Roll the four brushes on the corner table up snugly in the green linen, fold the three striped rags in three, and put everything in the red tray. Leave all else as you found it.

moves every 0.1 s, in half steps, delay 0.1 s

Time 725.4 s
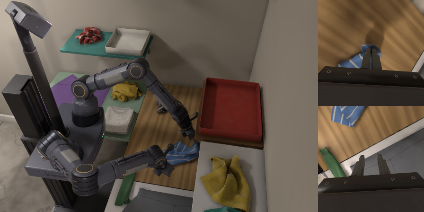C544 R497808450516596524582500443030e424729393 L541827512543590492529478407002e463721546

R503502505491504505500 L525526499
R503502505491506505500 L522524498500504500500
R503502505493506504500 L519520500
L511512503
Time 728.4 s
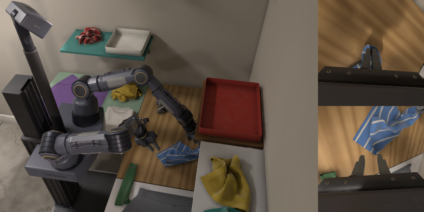C544 R484825499549587494585451482030e450729439 L548834512543590491526478406002e467733547

R498512532492502486500
R498506520495502491500
hold
R497498499
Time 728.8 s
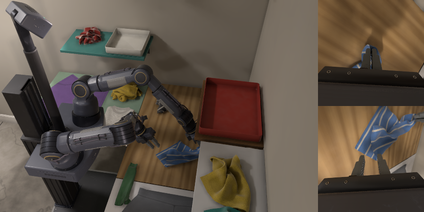C544 R484828505556582488580443483030e452732450 L548834512543590491526478406002e467733547

hold
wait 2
R498500497
hold
hold
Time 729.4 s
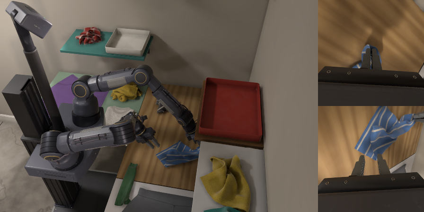C544 R484828505556582488580443483030e452732450 L548834512543590491526478406002e467733547

R497498499
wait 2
R501498502507510500500 L500498507500506500500
R503498505513522502500 L504498514500510500500
R502500508516526504500 L506498522497510499500
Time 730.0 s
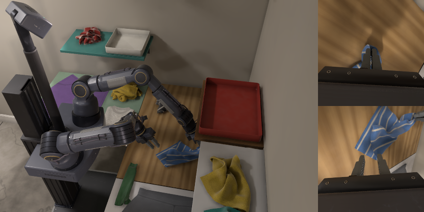C544 R484828505556582488580443480030e452732450 L548834513543590490525478406002e468733548

R502500508518526503500 L506500525496510500500
R504498507518526503500e504518488 L507500526498510501500
R505498509515526502500 L508500525498510501500
R507498508515526502500 L507500524498510501500
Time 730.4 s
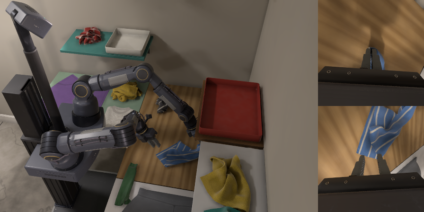C544 R485828507551585488575449458030e453735449 L549834518541590486518476404002e468735555

R505498509518524503500 L506500525497510499500
R505498509518524503500 L504498521497510499500
R504500507515526502500 L502498520497508499500
R507500508514528503500 L502500515498508501500
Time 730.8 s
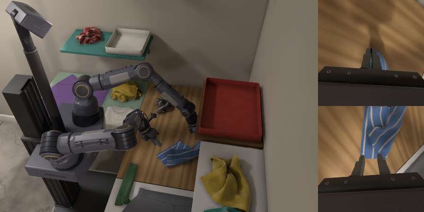C544 R487828509547588490567457439030e454737447 L551835523540590481511475404002e468738563

R510500505514530503500 L500500512500508500500
R511502507515530505500e505524497 L499500510500508500500
R511504507515530505500 L501500509500508500500
R515506505514530503500 L501500509498508501500
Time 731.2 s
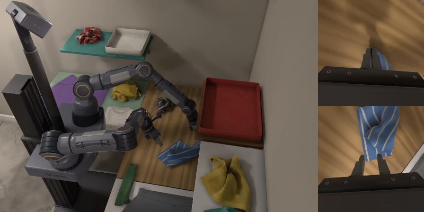C544 R489828511542590489553466422030e454740448 L552835526539590478505474404002e468740567

R516506507512528504500 L499502510498508501500
R516506507513528506500 L501500509498506501500
R518506506514530503500 L500500507500506500500
R518508506514530503500 L499498505500508500500
